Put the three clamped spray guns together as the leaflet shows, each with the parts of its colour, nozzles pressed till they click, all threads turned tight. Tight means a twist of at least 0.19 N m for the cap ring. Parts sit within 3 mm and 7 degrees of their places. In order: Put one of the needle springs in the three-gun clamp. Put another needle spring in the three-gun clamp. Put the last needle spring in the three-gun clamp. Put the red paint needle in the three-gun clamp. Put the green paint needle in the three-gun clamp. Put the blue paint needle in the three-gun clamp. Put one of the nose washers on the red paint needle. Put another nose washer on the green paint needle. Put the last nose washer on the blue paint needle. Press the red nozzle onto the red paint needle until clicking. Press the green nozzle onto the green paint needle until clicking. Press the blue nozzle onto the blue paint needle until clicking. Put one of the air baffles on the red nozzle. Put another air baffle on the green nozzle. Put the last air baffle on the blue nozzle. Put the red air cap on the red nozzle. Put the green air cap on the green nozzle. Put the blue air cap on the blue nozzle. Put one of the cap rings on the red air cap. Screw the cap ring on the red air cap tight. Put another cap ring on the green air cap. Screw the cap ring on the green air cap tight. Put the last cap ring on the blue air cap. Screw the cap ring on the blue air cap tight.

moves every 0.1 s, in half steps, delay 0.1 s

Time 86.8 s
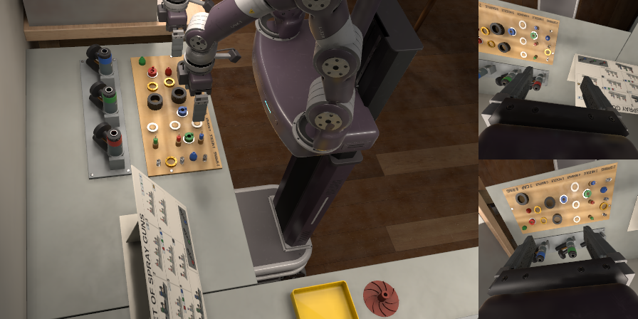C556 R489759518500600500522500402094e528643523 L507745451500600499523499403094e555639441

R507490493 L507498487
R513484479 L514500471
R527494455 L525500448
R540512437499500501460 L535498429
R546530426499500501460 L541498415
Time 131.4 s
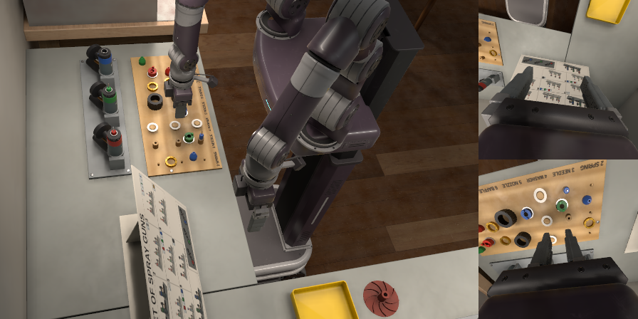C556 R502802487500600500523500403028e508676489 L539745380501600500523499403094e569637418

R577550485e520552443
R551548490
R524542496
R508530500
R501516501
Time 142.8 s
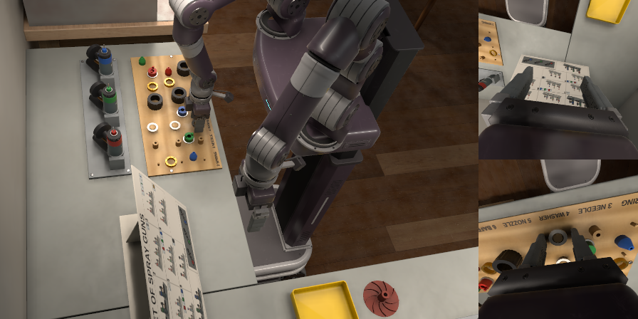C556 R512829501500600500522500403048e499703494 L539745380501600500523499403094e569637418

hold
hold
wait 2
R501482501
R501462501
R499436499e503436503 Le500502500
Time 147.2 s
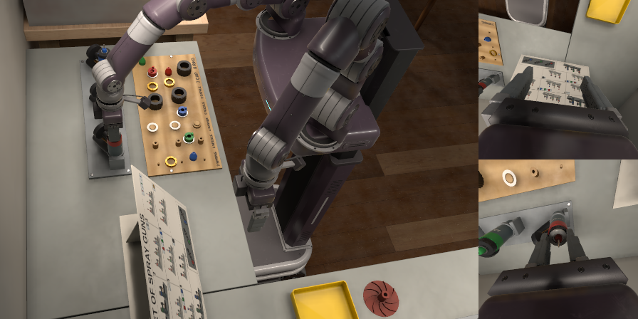C556 R453796460500600500522500403036e496691487 L539745380501600500523499403094e569637419

hold
hold
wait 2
R501482504
R501462504
R504438507
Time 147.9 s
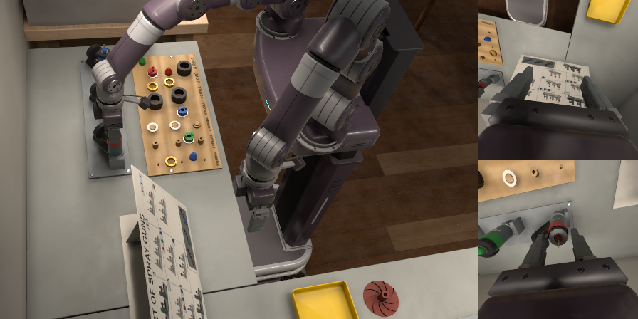C556 R452794460500600500522500403049e497688487 L539745380501600500523499403094e569637419

R512424513
R522428526
R531446542
R542484559
R549522569
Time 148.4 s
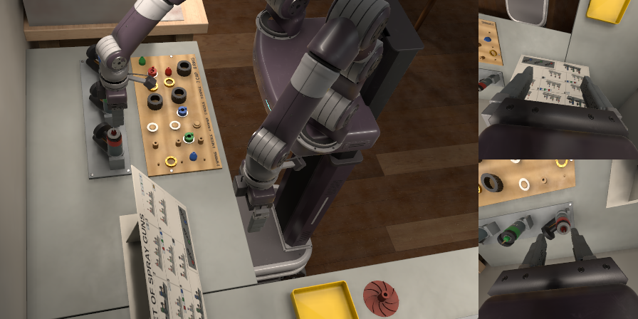C556 R457778466499600500522500403049e502672493 L540745380501600500523500403094e569637419

R549550569
R548568565
R544578558
R541582552
R535586549
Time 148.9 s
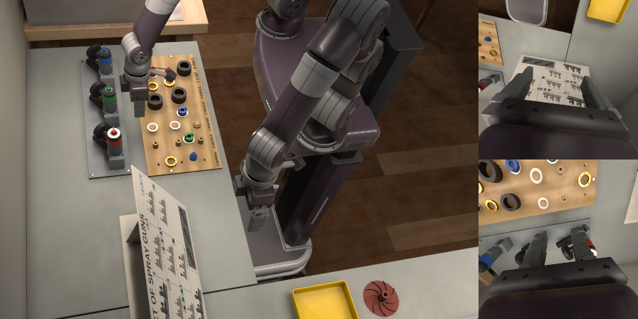C556 R470795483500600500522500403049e499677498 L539745380501600500523499403094e569637419

R531590545500502500500
R526590536
R520586527
R512568516
R507548507
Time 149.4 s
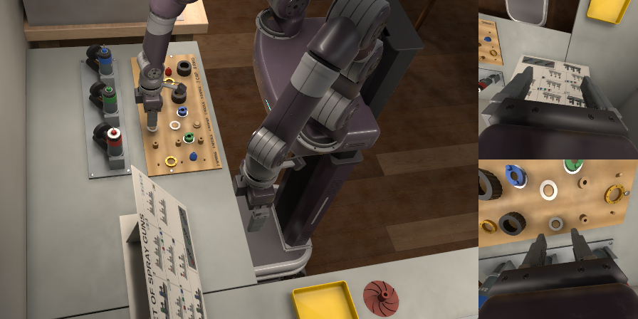C556 R477818493501600500522500402049e493694499 L539745380501600500523499403094e569637419

R503530503
R501516501
hold
hold
hold
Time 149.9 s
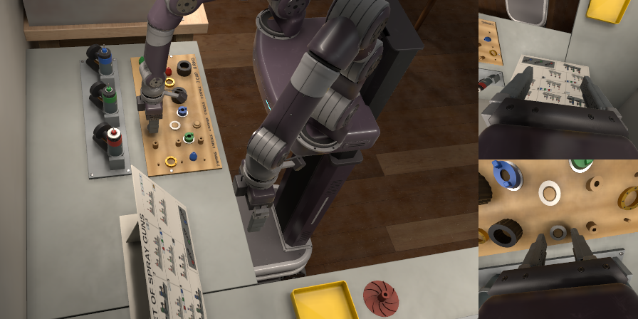C556 R477824493500600500522500402049e492699499 L539745380501600500523499403094e569637419

R503504503
R503510503
R501516501
R501516501
R503512500
R501508501
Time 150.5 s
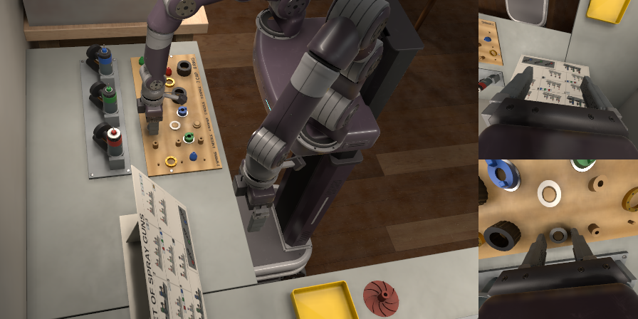C556 R477828493500600500522500402049e492702499 L539745380501600500523499403094e569637419

R501504501
R501502501
hold
R501498501500500500481
hold
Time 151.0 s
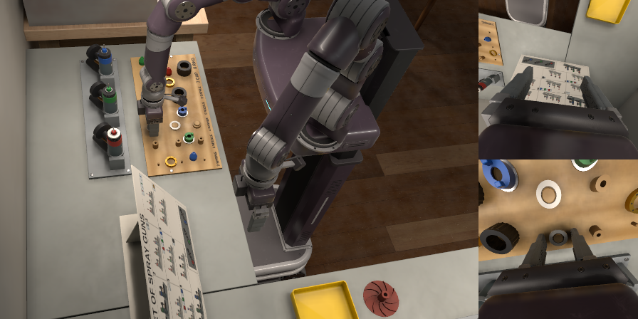C556 R477829493500600500522500402049e491703499 L539745380501600500523499403094e569637419

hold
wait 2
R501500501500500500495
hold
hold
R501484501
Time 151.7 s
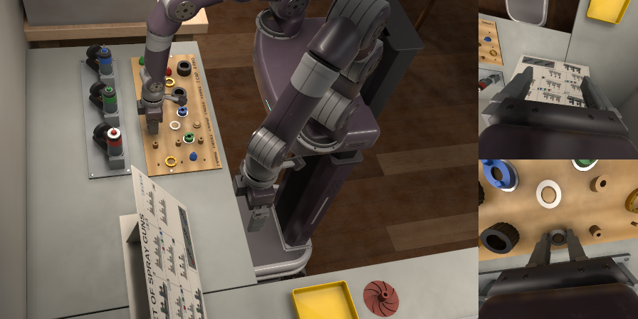C556 R477829493500600500522500402034e491703499 L539745380501600500523499403094e569637419

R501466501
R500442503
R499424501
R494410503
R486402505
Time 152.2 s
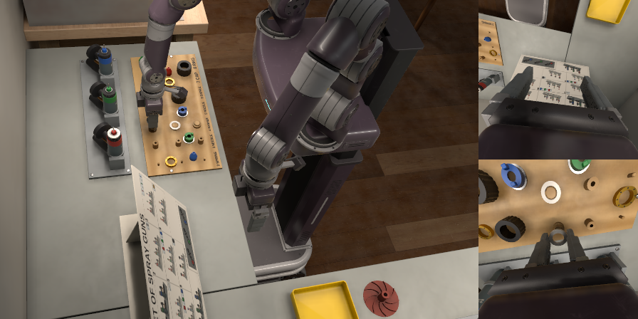C556 R476816493500600500522500402035e494688500 L539745380501600500523499403094e569637419

R477400508
R469404508
R459408509
R447414511
R433426514500500500500
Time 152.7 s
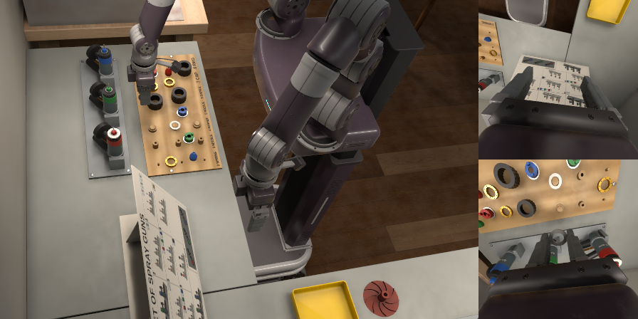C556 R468790495500600500522500402034e500670506 L539745380501600500523499403094e569637419

R422442516
R416470516
R419498516
R442528514
R466546508
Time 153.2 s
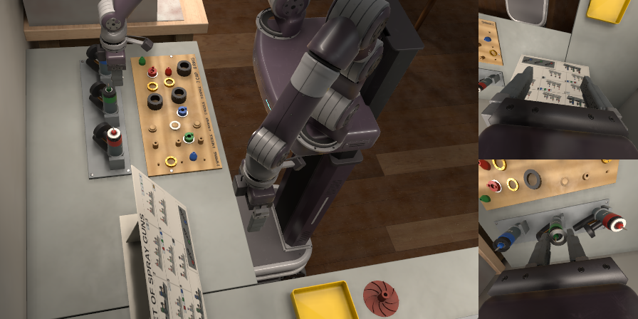C556 R447782498501600500522500402034e493676510 L539745380501600500523499403094e569637419

R487548504
R500542503
R504528502
R501514501
R501506501
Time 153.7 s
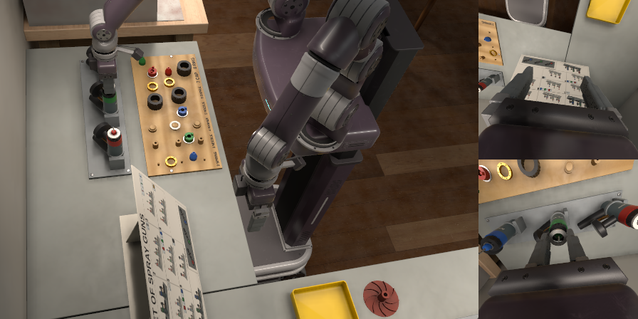C556 R444792499500600500522500402034e490684510 L539745381501600500523499403094e569637419

hold
hold
hold
R503500500
R501502499
R501504499
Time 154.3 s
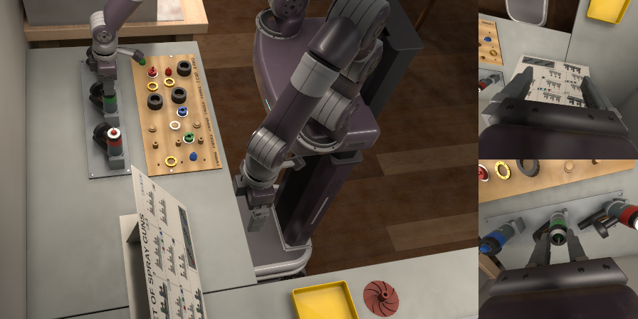C556 R444794499500600500522500402034e490685510 L539745381501600500523499403094e569637419

R500504500
R501506501
R501506501
R501504501
R501502501
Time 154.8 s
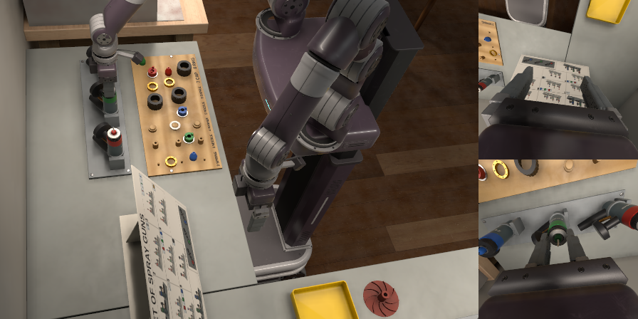C556 R444795499500600500522500402034e489686510 L539745381501600500523499403094e569637419

hold
hold
hold
R501498501500500500515
hold
hold
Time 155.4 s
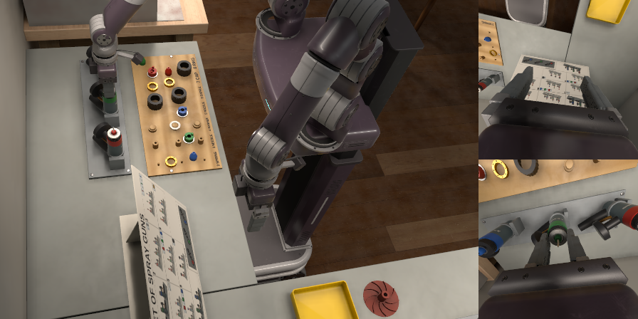C556 R444796499500600500522500402049e489686510 L539745380501600500523499403094e569637419

hold
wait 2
R504482502
R507462502
R520448501
R541448500
